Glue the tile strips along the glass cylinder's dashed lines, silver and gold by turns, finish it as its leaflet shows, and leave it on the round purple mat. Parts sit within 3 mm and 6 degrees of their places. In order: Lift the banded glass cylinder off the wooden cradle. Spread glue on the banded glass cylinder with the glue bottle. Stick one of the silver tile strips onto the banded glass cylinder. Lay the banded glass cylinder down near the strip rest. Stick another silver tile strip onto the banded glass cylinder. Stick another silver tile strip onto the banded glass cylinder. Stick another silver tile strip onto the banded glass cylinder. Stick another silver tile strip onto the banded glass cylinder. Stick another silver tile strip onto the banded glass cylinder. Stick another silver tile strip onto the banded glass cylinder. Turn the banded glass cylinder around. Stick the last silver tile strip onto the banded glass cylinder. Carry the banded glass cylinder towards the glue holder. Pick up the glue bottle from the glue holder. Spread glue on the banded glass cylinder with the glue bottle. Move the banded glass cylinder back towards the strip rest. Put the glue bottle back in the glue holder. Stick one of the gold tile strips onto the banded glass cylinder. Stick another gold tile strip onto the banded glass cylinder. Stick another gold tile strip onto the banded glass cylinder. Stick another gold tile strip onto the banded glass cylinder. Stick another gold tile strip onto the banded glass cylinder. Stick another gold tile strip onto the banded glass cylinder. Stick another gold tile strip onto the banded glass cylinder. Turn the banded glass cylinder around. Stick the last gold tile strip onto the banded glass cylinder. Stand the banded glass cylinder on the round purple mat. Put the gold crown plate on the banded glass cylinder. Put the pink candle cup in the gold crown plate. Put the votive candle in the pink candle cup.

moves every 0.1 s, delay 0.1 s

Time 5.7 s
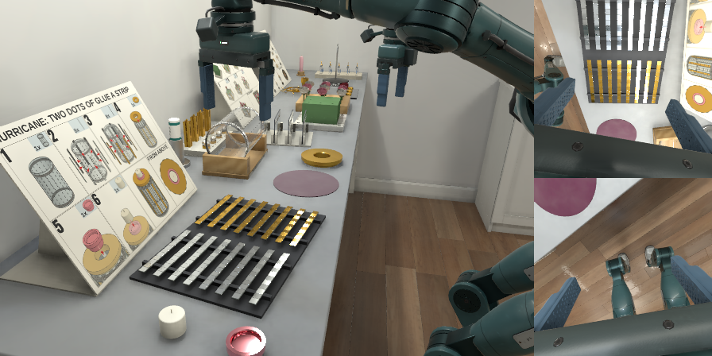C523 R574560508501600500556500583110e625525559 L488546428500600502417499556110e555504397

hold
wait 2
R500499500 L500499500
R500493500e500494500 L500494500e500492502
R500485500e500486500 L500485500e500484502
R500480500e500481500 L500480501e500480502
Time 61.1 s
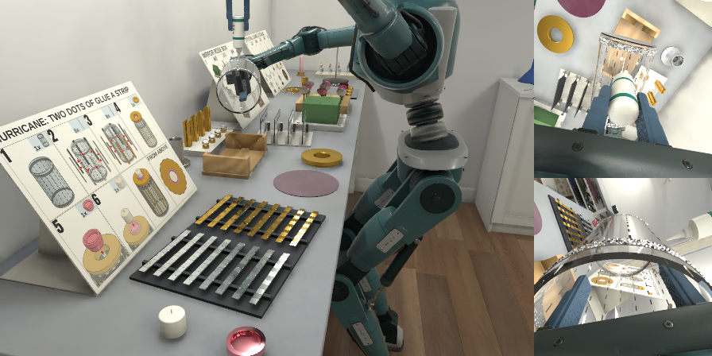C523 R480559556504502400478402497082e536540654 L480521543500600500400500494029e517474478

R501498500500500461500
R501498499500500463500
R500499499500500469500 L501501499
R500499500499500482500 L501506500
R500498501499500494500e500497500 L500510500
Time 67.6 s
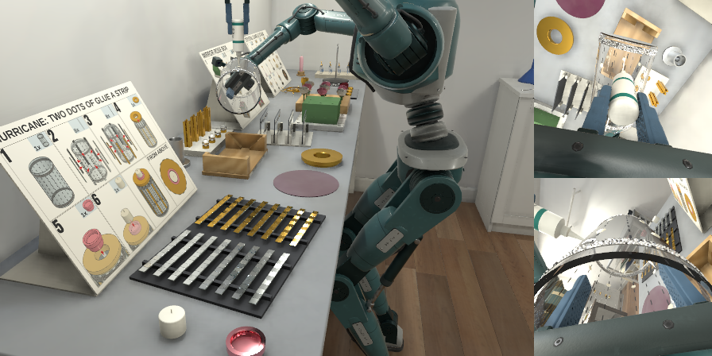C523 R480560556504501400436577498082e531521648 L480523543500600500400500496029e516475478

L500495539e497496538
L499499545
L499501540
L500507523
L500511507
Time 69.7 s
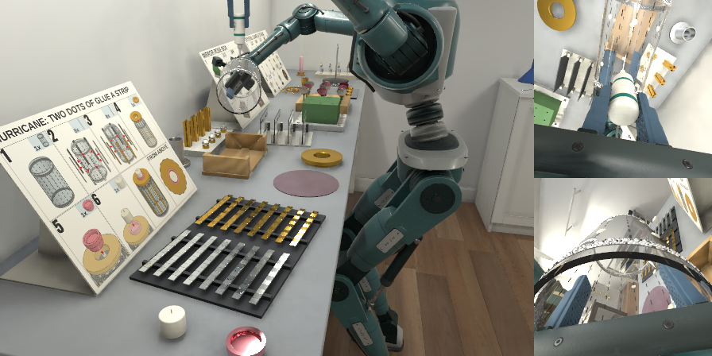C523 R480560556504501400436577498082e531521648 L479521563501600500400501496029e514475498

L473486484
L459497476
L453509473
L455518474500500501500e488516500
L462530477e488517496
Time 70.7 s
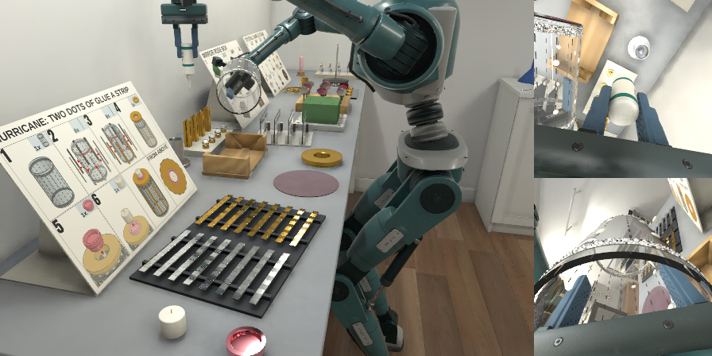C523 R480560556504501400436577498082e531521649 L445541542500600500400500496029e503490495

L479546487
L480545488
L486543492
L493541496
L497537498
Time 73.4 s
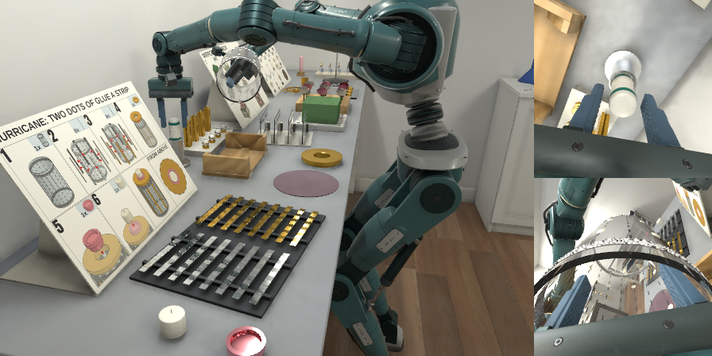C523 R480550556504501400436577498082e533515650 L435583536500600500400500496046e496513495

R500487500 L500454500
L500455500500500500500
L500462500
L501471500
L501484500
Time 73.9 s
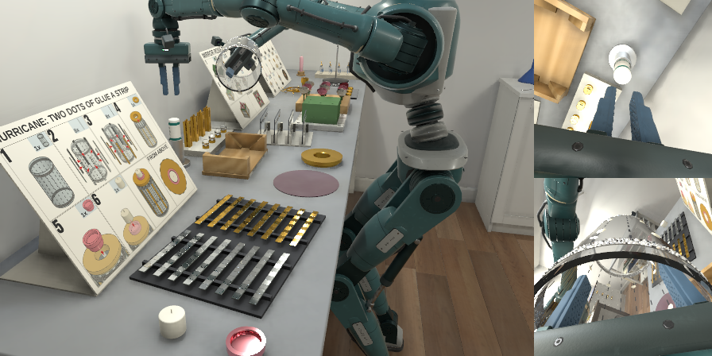C523 R480545556505501400436577498082e533511650 L435560536500600500400500496018e498503495

hold
L500499500
hold
R501498500
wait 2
B499501502
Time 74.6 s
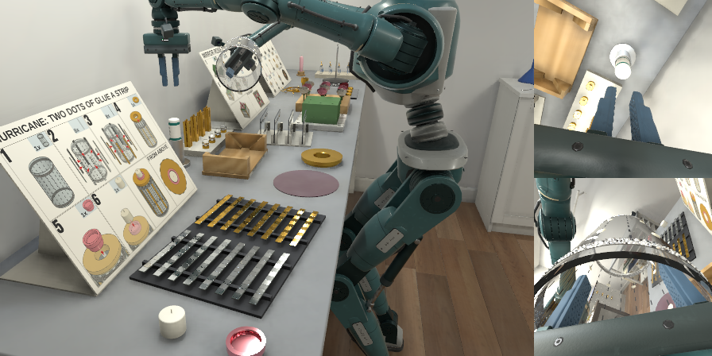C523 R480545556504501400436577498082e534511650 L435556536500600500400500496018e498502496

B499502505
B499503507
B498504509
B497505511
B497505513
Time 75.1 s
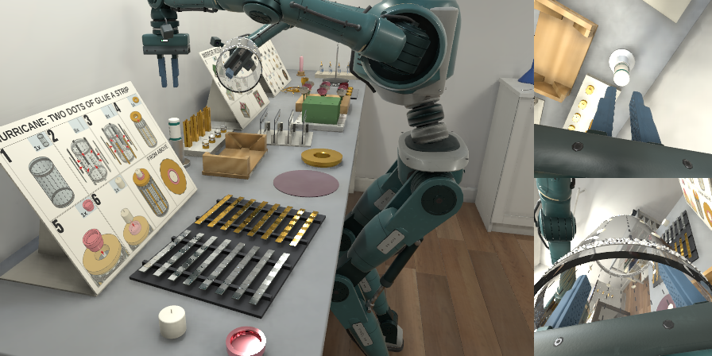C523 R480545553506501400436577497082e532511647 L435556532500600500400500494018e500502493

B497506515
B497506516
L500500500 B496507516
B496507517
B496507517
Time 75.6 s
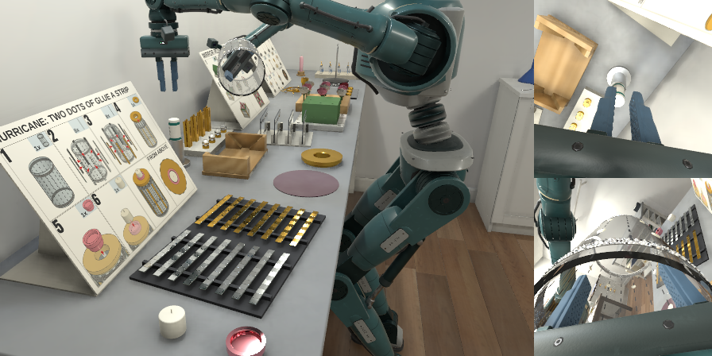C523 R481545543512501401437577493082e528511640 L438556519500600500401500488018e504502484

B496506517
B496506516
B497506515
B497506513
B497505512
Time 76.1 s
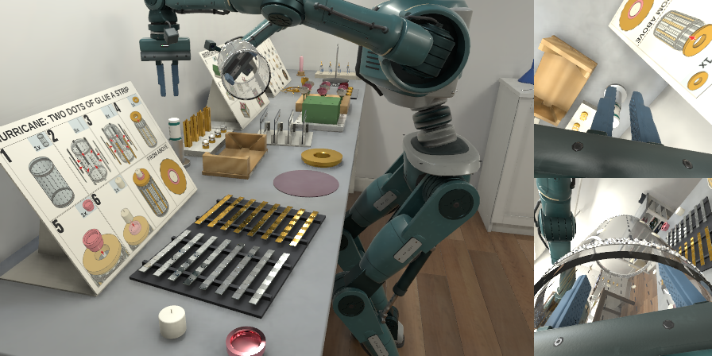C523 R483545532518501402437577489082e523511632 L441556506500600500402500482018e510502475

B498504510
B499503508
B499502505
hold
hold
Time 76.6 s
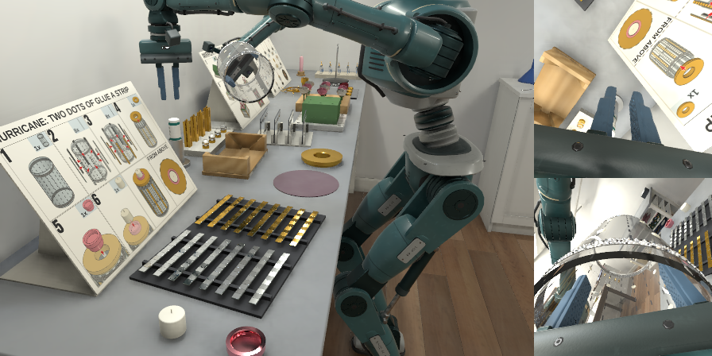C523 R484545526521501402437577487082e521511627 L443556498500600500402500479018e513502470

hold
hold
hold
R501500500500500500500
hold
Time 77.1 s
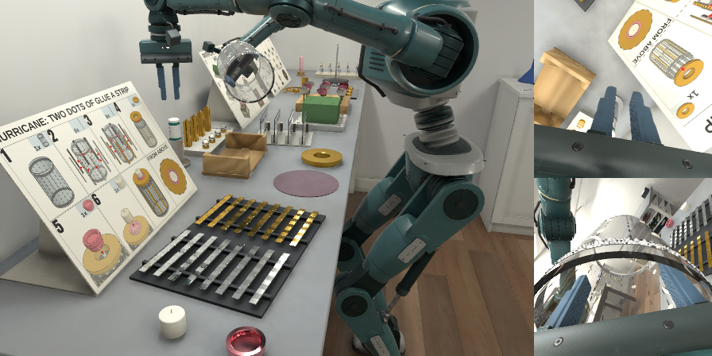C523 R485545526521501402437577487082e521511627 L443556498500600500402500479018e513502470

hold
hold
hold
hold
R500498500
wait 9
R501486498500502500500 L502506490500502500500
R502473497501504500500 L504512479500505500500
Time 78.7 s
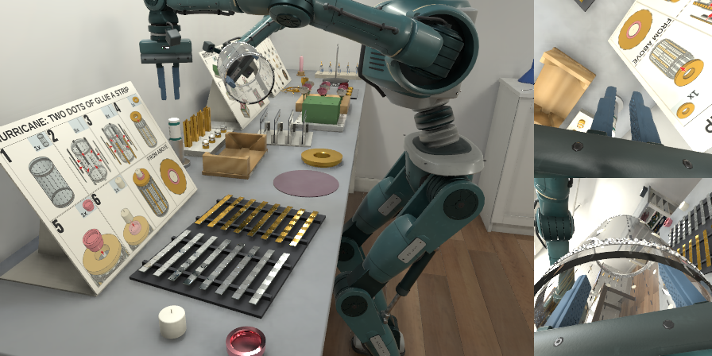C523 R485545526521503402437577489082e521511627 L443556498500600500402500479018e513502470

R504457494501507500500 L505517468500507500500
R505449493502509500500 L506521463500509500500
R505442493503510500500 L507524460500510500500
R506441491503510500500e523458501 L507524459500510500500
R508442485502513500500 L506523459500510500500
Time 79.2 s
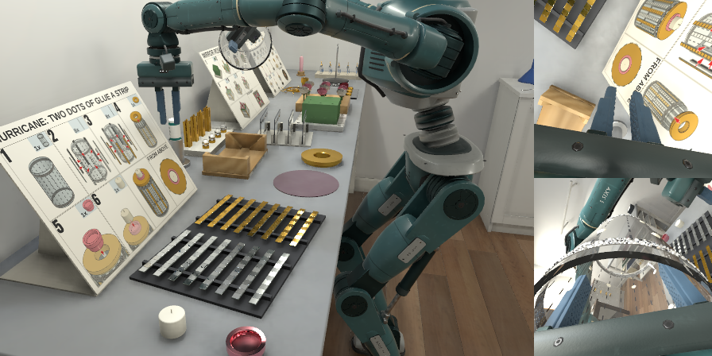C523 R486520522506510401437577504082e529495631 L446567479500600500400500494018e516505455

R510447479500515500500 L506522461500509500500
R511459476498515500500 L505519468501508500500
R511473476496514500500 L504515474500506500500
R510481477495514500500 L503513478500505499500
R510486478496513500500 L503512479500505499500
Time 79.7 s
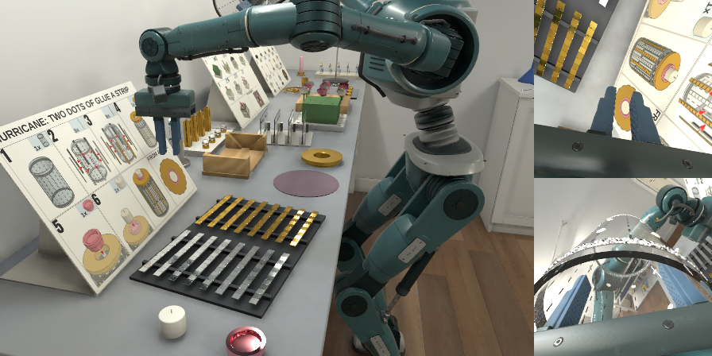C523 R492499510478511403441577522082e538482630 L449577462500600500400500509018e520510442

R511491479497511501500e463556493 L503511481500505500500
R510494480496510501500e463557483 L503510482500504500500e504502492
R508493481494511501500e471541475 L503510483500504500500
R509491480493511501500e479524469 L503509483500504500500
R513501473494512501500 L504514476500506500500
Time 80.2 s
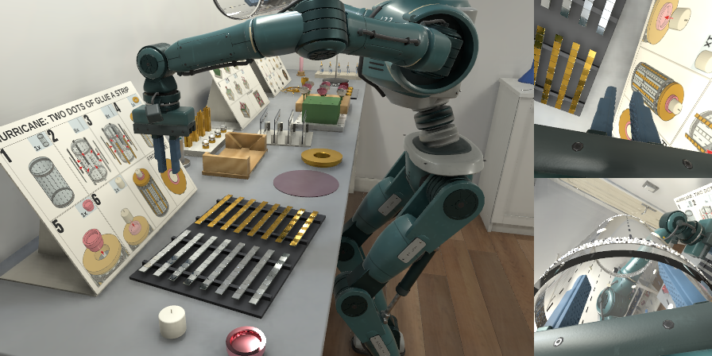C523 R496496499455506411447579532082e522503624 L451584452500600500402500518018e523513438

R515513464494516501500 L504519467500508501500
R516527464494514501500e484525440 L505523461500509500500
R512539472496507502500e491529457 L506523460500509500500
R506548483e494533480 L506520465500508500500
R502551490500498502500e497536490 L505517472500507500500
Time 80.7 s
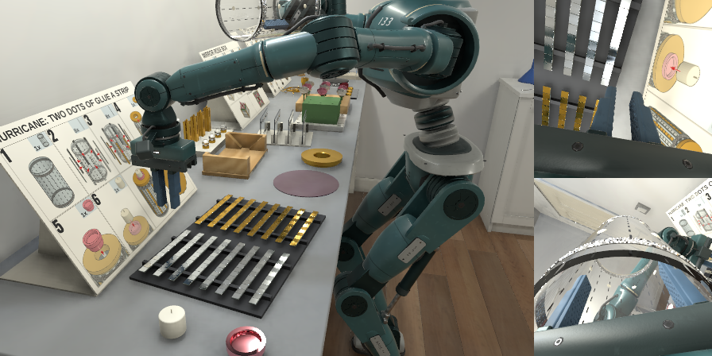C523 R503509484436499423454581537082e514515597 L454594433500600500405500532018e526519432

R502552491501497502500e498537497 L503511482500505500500e502507497
R501552492501497502500e500536499 L501504492
R501551492500496501500e502536500
R501552492500497501500e504537498
R501552492501497502500e506536497
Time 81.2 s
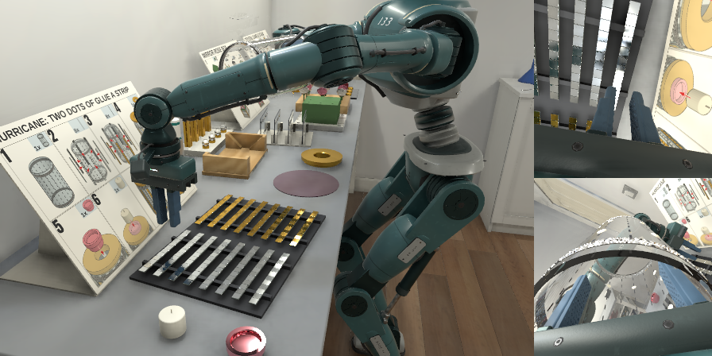C523 R504538479441500420451579536082e513535595 L455598426500600501407500538018e527523430

R501551492501497502500e507534498
R500551492500497501500e509533497
R501550492500497501500e514541498
R501544494501498501500e517543499
R501535496501498501500e514531500
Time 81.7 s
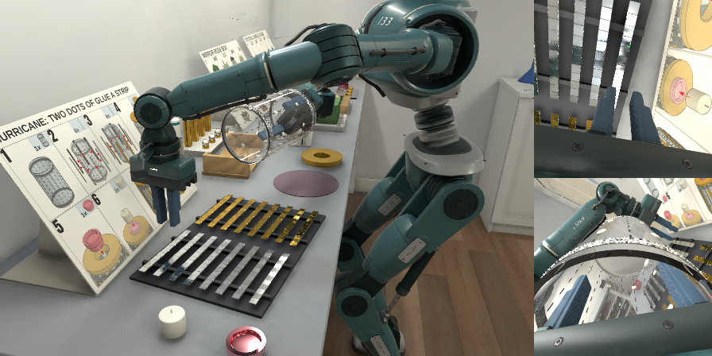C523 R504567474445501416448578535082e518555593 L455598427500600500407500537018e527522430

R500520497e508516499
R500507499e503506499
hold
hold
hold
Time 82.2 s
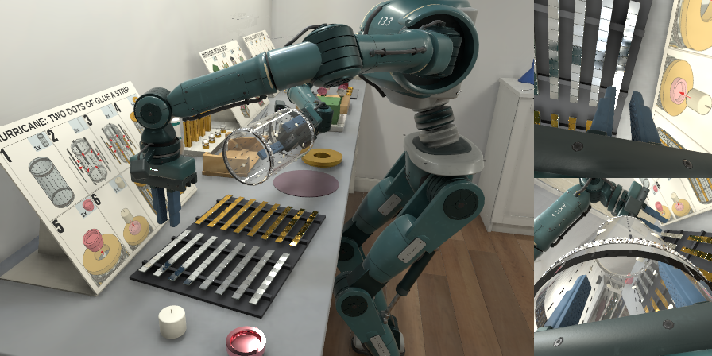C523 R504575473446502416447577535082e522563593 L455598427500600500407500537018e527522430

hold
R501498500
L500500501
hold
hold
hold
R500498500
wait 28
L503510498
L505521496499499500500
L505525496
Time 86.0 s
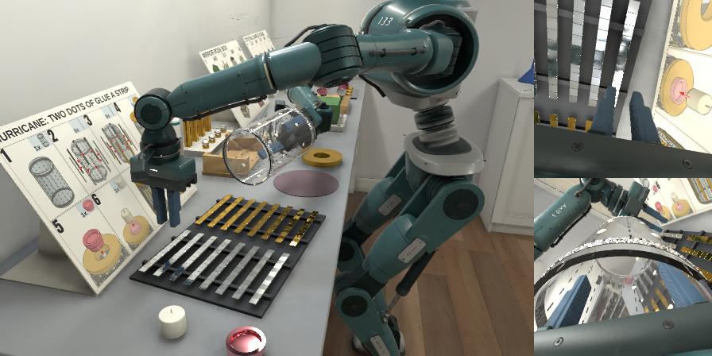C523 R504574473446502416447577535082e522563593 L455600427500600500407500537018e527523430

L503522498
L501513500500500501500
hold
hold
L500499500500500500489
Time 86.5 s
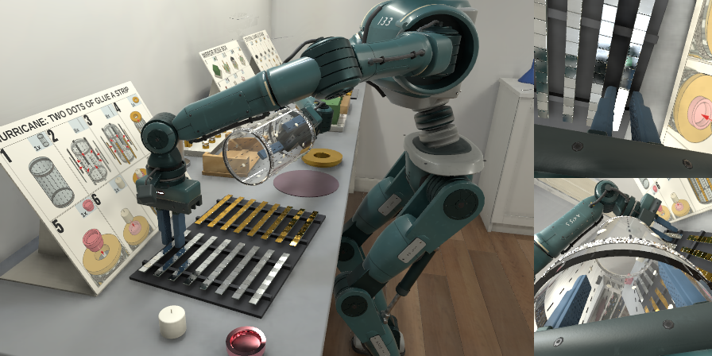C523 R504575473446502416447577535082e522563593 L457609425500600499407500537018e527527430

hold
hold
hold
hold
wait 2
L501488500
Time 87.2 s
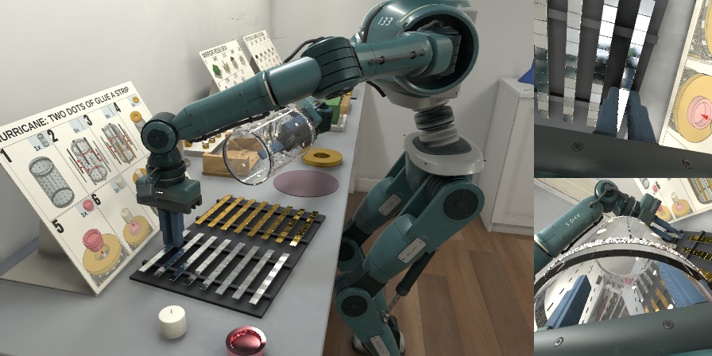C523 R504575473446502416447577535082e522563593 L457609425500600499407500537012e527527430

L502474501
L506460504
L510452507500501500500
L513447510
L515445512500501499500
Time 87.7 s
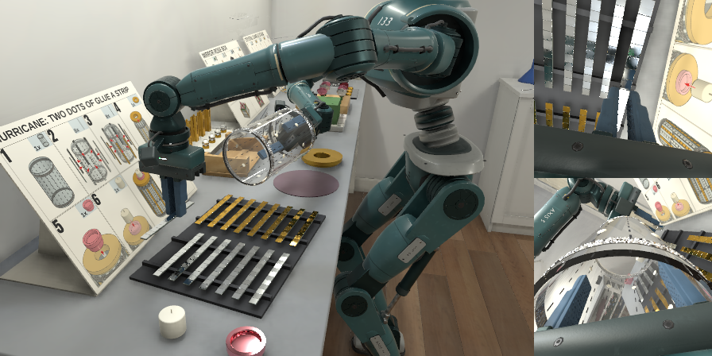C523 R504575473446502416447577535082e522563593 L460591428499600499407499538012e532519426

L517444513500502499500
L519446514
L524451518500502499500
L529456522500503499500
L534464526501503499500
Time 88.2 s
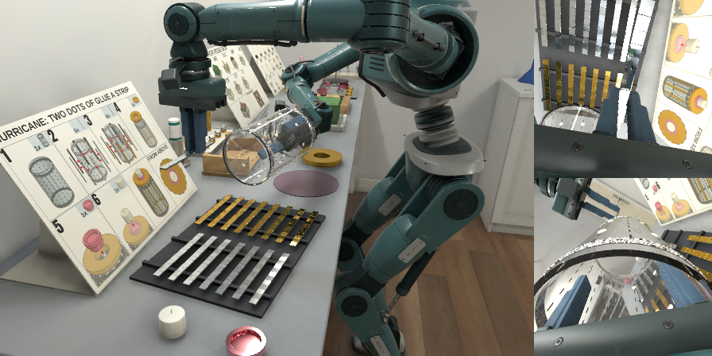C523 R504575473446502416447577535082e522563593 L470563436499600499409500541012e542508420

L538473529501504499500
L541483531501504499500
L542490532501504498500
L543495532501504498500
L543498533501504499500
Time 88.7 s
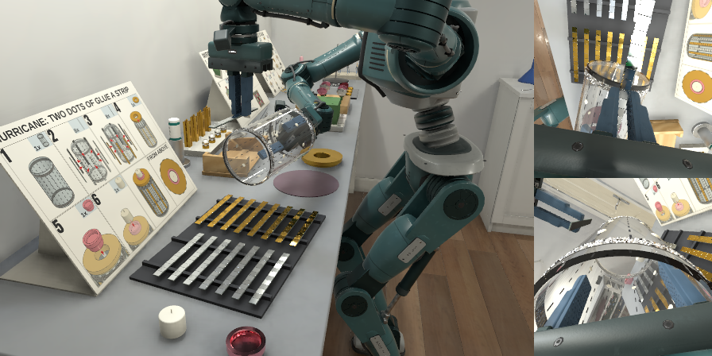C523 R504575473446502416447577535082e522563593 L491552452500600500412500547012e553507414

L543500533501504499500e511500495
L540501531501504499500e509497497
L534501526501503499500e505498499
L526500520501502499500
L514500511
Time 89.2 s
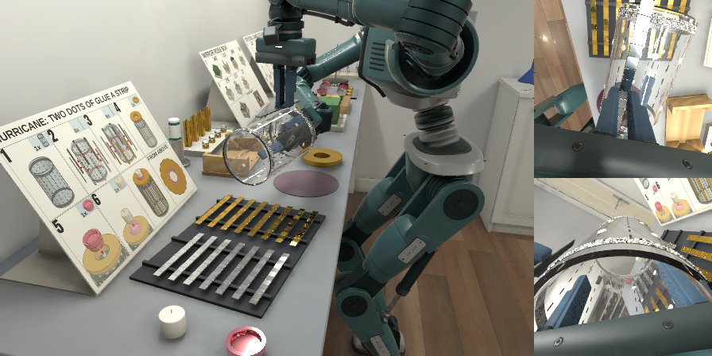C523 R504575473446502416447577535082e522563593 L510552468500600501415500553012e558507411

L505500504500501499500
hold
hold
hold
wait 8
L493503505501499500500
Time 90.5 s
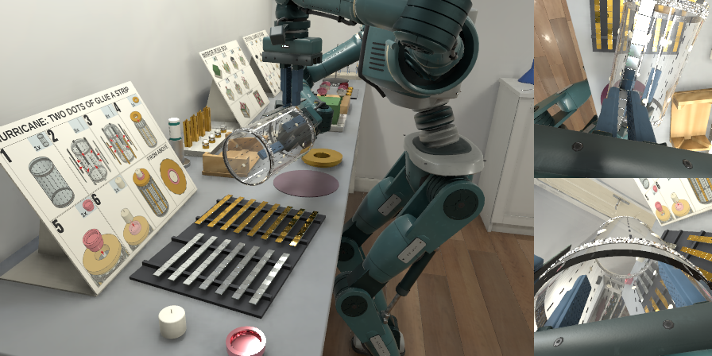C523 R504575473446502416447577535082e522563593 L513552470501600501416500554012e558507411

L485507509
L482511511501499500500
L483513510
L489513507
L496511503
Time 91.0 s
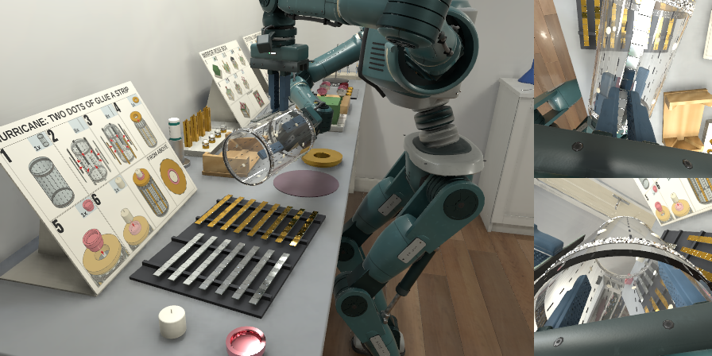C523 R504575473446502416447577535082e522563593 L506556474501600503415500553012e552505415

L500506501
hold
L501500500500499500500
hold
hold
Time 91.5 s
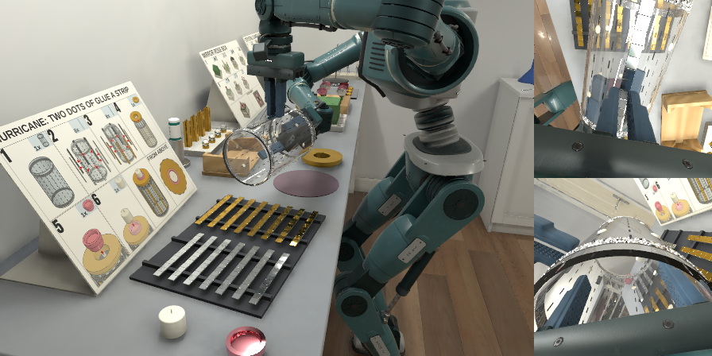C523 R504575473446502416447577535082e522563593 L504559474501600503415499552012e551506415

hold
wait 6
L500500500500500500514
L500500500500500500504
hold
hold
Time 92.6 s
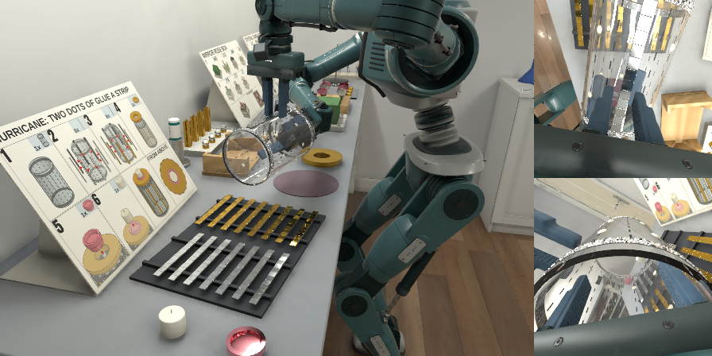C523 R504575473446502416447577535082e522563593 L504559474501600503415499552026e551506415

hold
hold
hold
hold
L500498500
L498488498
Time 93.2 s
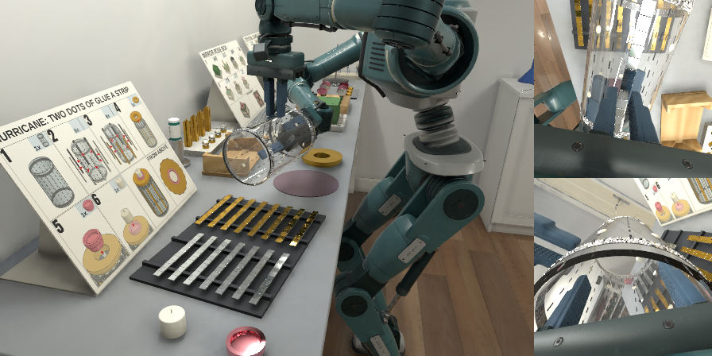C523 R504575473446502416447577535082e522563593 L504559474501600503415499552016e551506415

L494478493500499500504
L483479480500498500500
R500498500499500502500 L471486466499497500500e503498499
R500499500502500507500 L464496457499496500500
R500498500506500512500 L462503456499496501500
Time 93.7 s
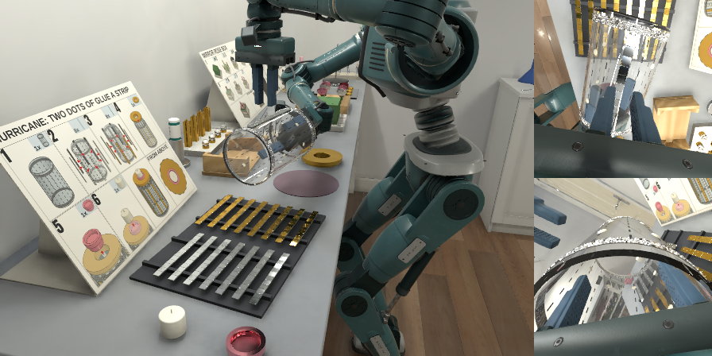C523 R504574473446501416447577535082e522563593 L497551466501600503413500550020e552504415

R500498500510500517500e493485496 L464515458499496500500
R500498500512500521500 L467524462499497500500
R500498500513500522500e492480494 L473533468499497501500
R500498500513500522500 L477538473499497501500
R501497500512500522500 L479541476499498501500
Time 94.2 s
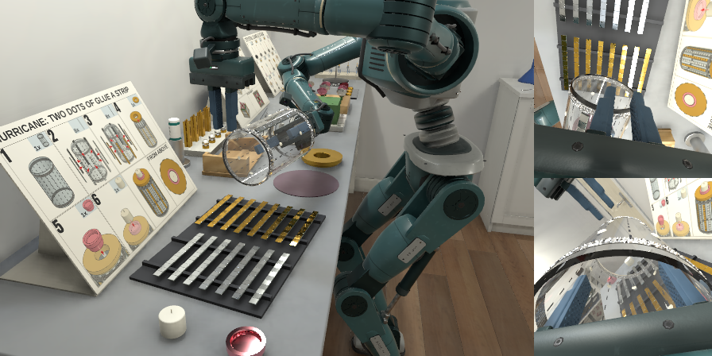C523 R504575473446502416427548548082e518555591 L480560444501600502410500544020e549508415

R500498500511500520500e495484493 L481543478499498501500e488510504
R500498500509500517500 L482543479499498501500e487510506
R500498500507500513500 L482542479499498501500e484511508
R500499500503500507500 L481543480
R500498500 L482542480499498501500
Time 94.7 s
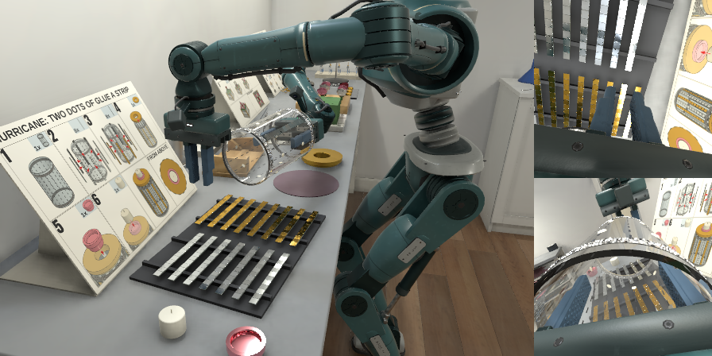C523 R504575473446501416416511554082e516546587 L470582432501600501408500540020e542514418

L485536483
L488527487
L493515493
L498505498500499501500
hold
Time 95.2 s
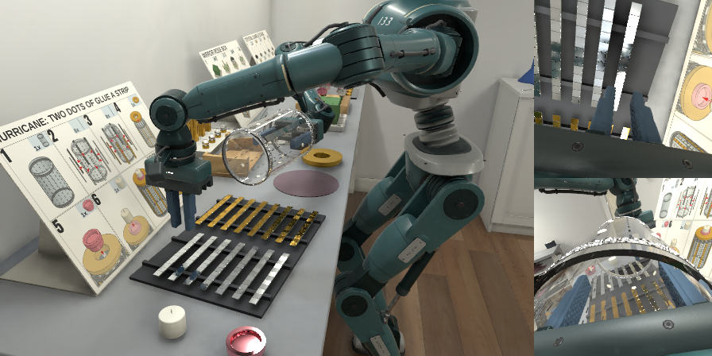C523 R504575473446501416416509554082e516546587 L463599423500600500407500538020e534522423

hold
hold
hold
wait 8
L502510499
L504521498
